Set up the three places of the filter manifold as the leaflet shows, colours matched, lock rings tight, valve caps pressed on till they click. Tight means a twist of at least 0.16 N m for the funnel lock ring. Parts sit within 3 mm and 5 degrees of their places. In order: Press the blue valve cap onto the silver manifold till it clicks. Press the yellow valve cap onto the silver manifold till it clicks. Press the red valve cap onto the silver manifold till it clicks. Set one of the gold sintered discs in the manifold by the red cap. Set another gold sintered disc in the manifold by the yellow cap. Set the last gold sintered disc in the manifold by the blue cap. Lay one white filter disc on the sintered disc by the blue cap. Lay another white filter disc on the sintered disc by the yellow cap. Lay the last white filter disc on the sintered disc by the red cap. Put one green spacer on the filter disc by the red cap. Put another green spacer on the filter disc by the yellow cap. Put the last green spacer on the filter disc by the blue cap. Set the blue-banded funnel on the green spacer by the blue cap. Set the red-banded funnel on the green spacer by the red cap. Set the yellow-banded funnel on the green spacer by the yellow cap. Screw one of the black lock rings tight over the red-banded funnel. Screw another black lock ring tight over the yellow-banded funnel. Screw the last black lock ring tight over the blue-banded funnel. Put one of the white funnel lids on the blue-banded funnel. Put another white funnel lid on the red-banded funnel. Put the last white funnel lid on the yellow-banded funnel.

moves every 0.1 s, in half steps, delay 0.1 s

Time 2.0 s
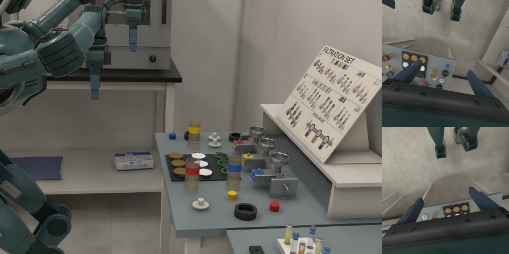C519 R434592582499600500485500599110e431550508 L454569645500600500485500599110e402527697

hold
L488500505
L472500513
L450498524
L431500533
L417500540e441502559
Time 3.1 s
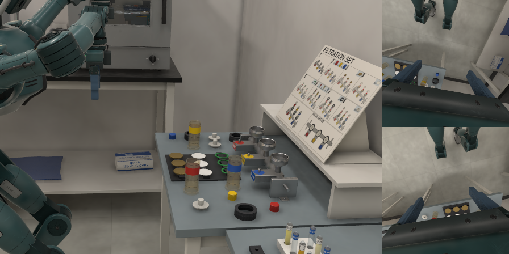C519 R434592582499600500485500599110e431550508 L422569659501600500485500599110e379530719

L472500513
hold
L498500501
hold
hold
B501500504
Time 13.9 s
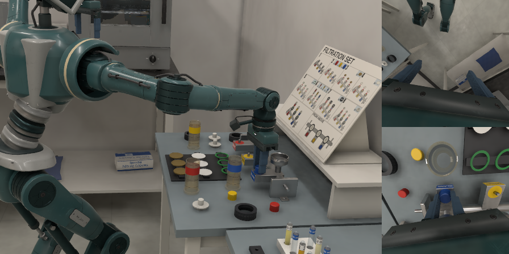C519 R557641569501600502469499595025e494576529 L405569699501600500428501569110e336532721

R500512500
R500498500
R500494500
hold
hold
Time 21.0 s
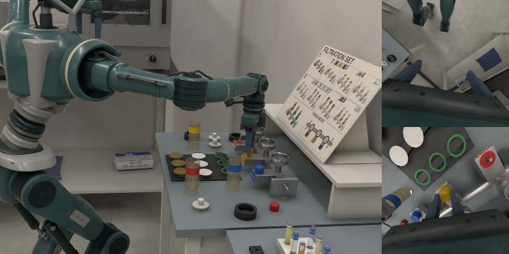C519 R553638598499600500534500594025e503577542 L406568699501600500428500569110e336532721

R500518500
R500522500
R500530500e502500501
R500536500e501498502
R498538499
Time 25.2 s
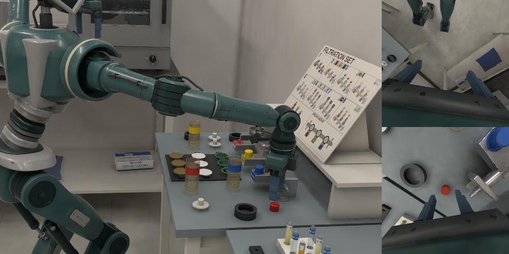C519 R565644537499600501545499589047e492576527 L406568699501600500428500569110e336531721

R500536500
R500540500
R500532500500500500460
R500518500500500500460
R500508500500500500460
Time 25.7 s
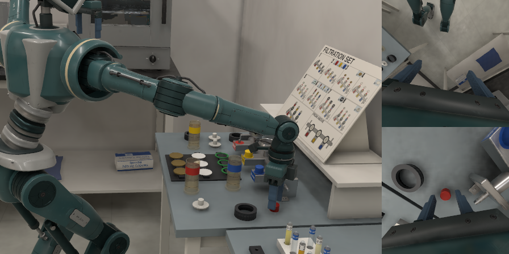C519 R565652537499600501546499589041e494577529 L406568699501600500428500569110e336531721

R500504500500500500464
hold
hold
hold
hold
R500478500
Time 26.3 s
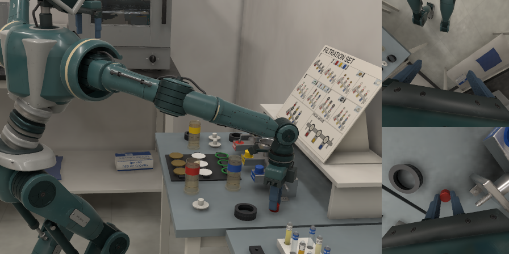C519 R565653537499600501546499589025e494577529 L406569699501600500428500569110e336531721

R499450504
R499422512
R496406524500498500500
R493402542
R491408558500498500500
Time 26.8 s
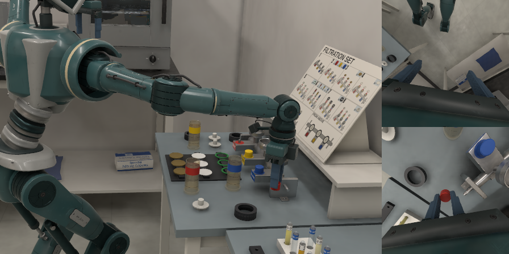C519 R564633542500600501544499590025e491575525 L406568699500600500428500569110e336531721

R487422577500496500500
R484436591
R481452601500496500500
R482466605
R483478609499496502500
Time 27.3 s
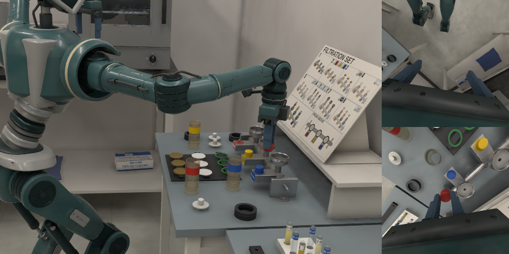C519 R559616566500600501541499591025e495575530 L406568699500600500428500569110e336531721

R482488611
R480498613502496501500
R480504611
R480510611502496501500e532494550 Le500500500
R481516609
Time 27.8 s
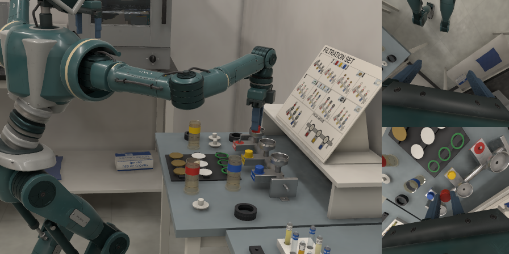C519 R554616595499600501539500592025e503574542 L406568699500600500428500569110e336531721

R481522609500496500500
R480530604
R483538601500498500500
R485542593
R489540565
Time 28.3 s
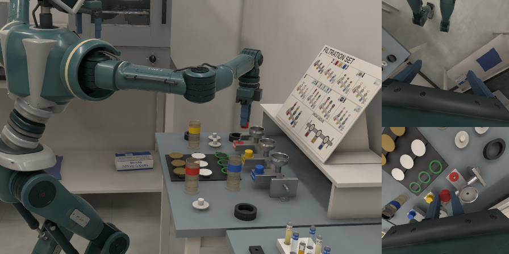C519 R549624623499600500537501593025e511576559 L406569699500600500428500569110e336531721

R492534537502498499500
R498520516
hold
R500500500
hold
R501504498
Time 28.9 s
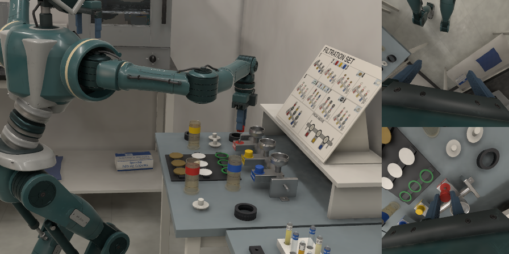C519 R548629628499600501536500593025e511577562 L406568699501600500428500569110e336531721

R501522498
R501540498
R500542500
R500534500
R500524500
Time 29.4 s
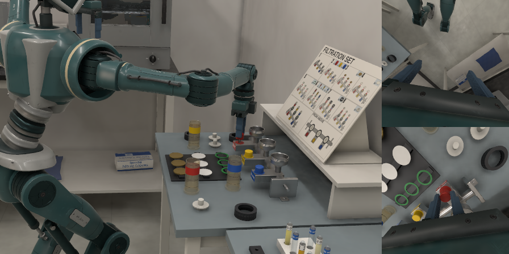C519 R548637628499600501536500593025e511580562 L406568699501600500428500569110e336531721

R500518500
R500518500
R500522500
R500532500
R500538500
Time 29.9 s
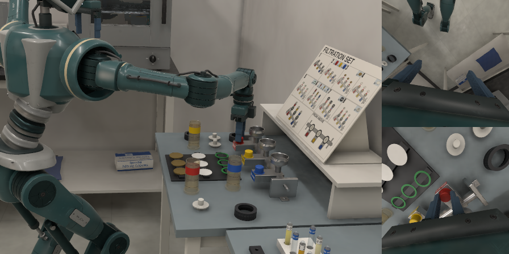C519 R548640628500600501536499593025e511581563 L405568699501600500428500569110e336531721

R501540498498500501500
hold
hold
hold
R500514500
R500498500e501490502
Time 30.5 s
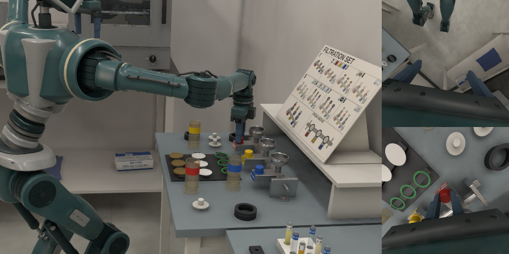C519 R548641628500600501536499593025e511581563 L405569699501600500428500569110e336532721

R500496500
R500494500
hold
hold
R500494500500500500516
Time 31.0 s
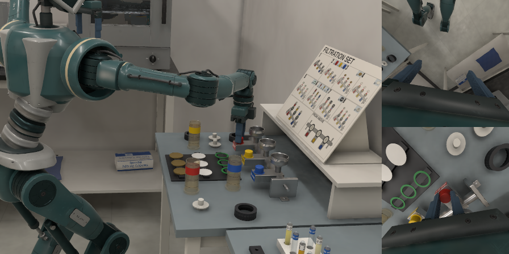C519 R548641628499600500536500593025e511580563 L406568699500600500428500569110e336531721

hold
hold
hold
R498492499
R496474499
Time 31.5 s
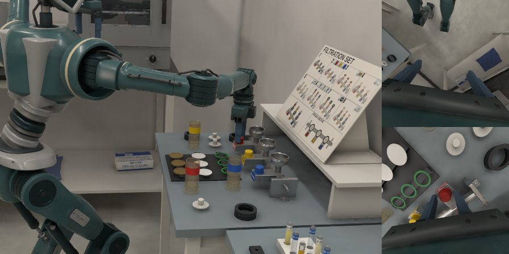C519 R548639628499600500536500593041e511580563 L406568699500600500428500569110e336531721

R481462495500508500504
R456462488500522500500
R431472479500538500509
R410486474499552502500
R398500470499560502505
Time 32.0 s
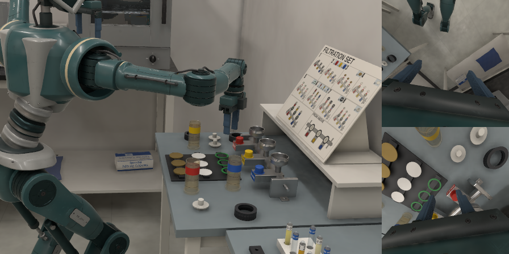C519 R534631624500600500559500581051e509577553 L406568699500600500428500569110e336531721

R394510471500562500500
R394518471500562500500
R396524472499562502500
R398530472501560502500
R405536474501556502500
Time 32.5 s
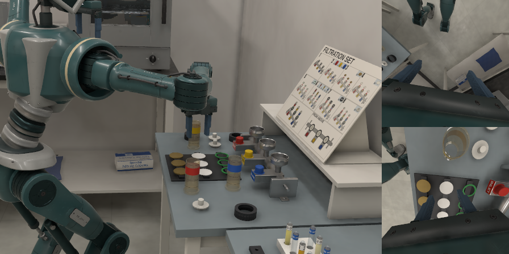C519 R506636616500600500593500537056e503578541 L406568699500600500428500569110e336531721

R423540479499544502500
R452538487499526502500
R475526493500512500500
R490512497
hold
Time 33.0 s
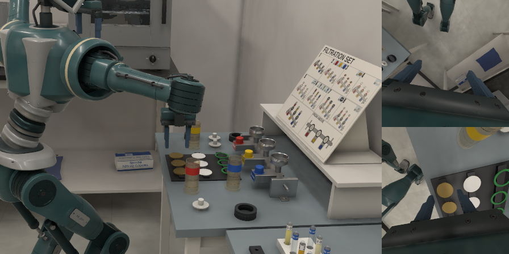C519 R494644612500600500599500514056e501579539 L406568699500600500428500569110e336531721

hold
hold
R500516500
R500532500
R500534500
R500528500
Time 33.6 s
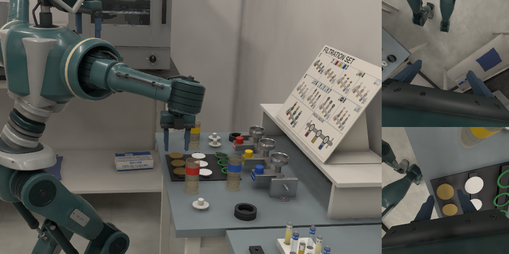C519 R495648613500600499599500515056e502580539 L406568699501600500428500569110e336531721

R500518500
R500508500
hold
hold
R500500500500500500489
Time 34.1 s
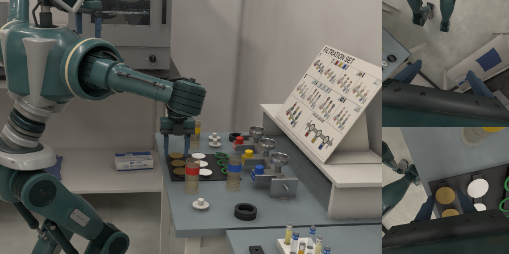C519 R495651613500600499599500514056e502580540 L406568699501600500428500569110e336531721

hold
hold
hold
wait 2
R504478501
R514454504
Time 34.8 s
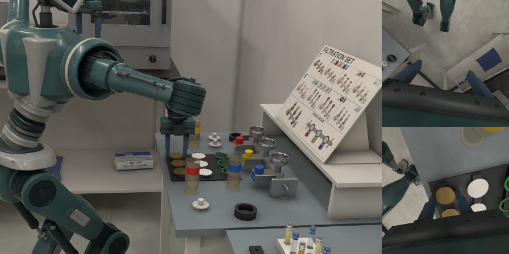C519 R495650613500600499599500515046e502580540 L406569699500600500428500569110e336531721

R537436510
R562432515
R584434521
R593444523
R599452525e522490535
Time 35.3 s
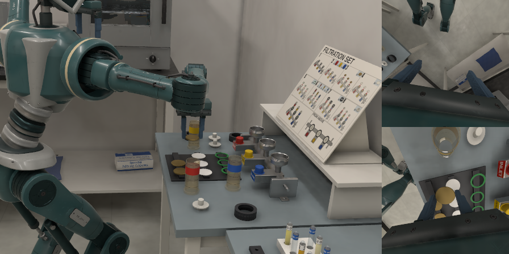C519 R512633617499600500599501515046e504578543 L406568699501600500428500569110e336531721

R601458525e524488542
R603462526
R605468526
R607472527
R607476527
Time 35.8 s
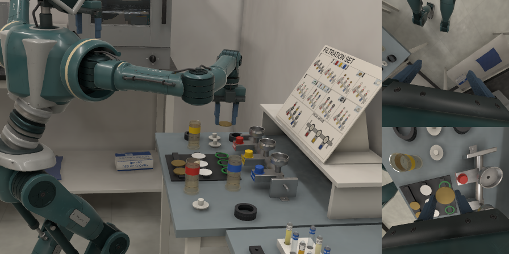C519 R540623624499600500599501515046e510576556 L406568699501600500428500569110e336531721

R605484526
R597494524
R574506518
R547514511
R524514504
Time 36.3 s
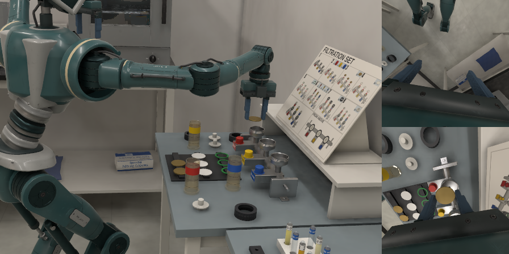C519 R561622630498600501599501515046e513575573 L406569699501600500428500569110e336531721

hold
hold
hold
R500514500
R500528500
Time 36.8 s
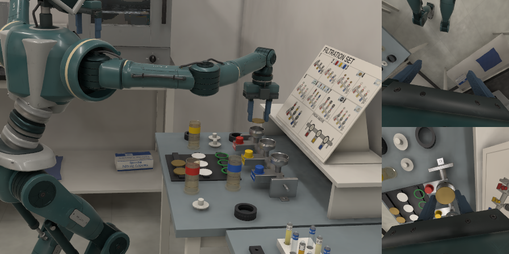C519 R562623630499600501599501515046e513576574 L406568699501600500428500569110e336531721

R500530500
R500524500
R500514500
R500508500500500500506
hold
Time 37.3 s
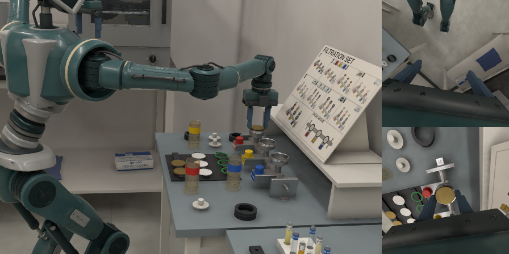C519 R562629630499600501599501515050e513578574 L406568699501600500428500569110e336531721

hold
hold
hold
hold
R493488496
R484478491
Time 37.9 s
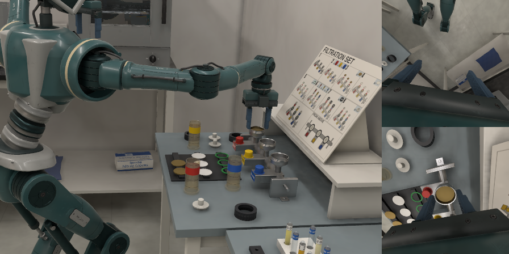C519 R562628630499600501599501515052e513578573 L406569699500600500428500569110e336532721

R460478481
R437486471500500500503
R422494460
R413500456499500502500e479494418
R409508455
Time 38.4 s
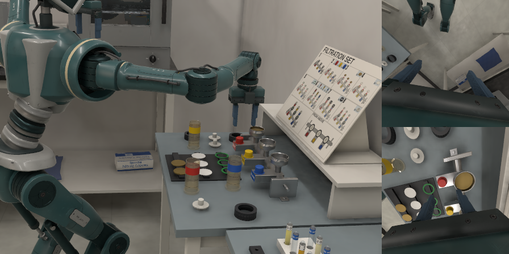C519 R545625621500600500599500515052e509576556 L406569699500600500428500569110e336532721

R408512457499500502504
R410516457
R409518455
R411520455
R412524458
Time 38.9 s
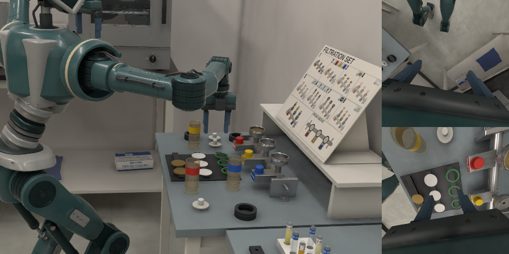C519 R521629609500600500599500515056e501576538 L406568699500600500428500569110e336532721

R412530458
R416532459
R421540462
R432546467
R454542477
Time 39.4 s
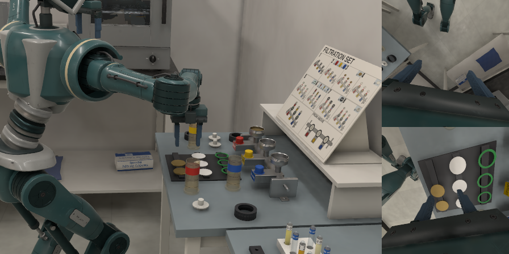C519 R500639599500600499599500515056e491575525 L406568699500600500428500569110e336532721

R476534487
R493520496
hold
R500500500
hold
R500502500
R500516500
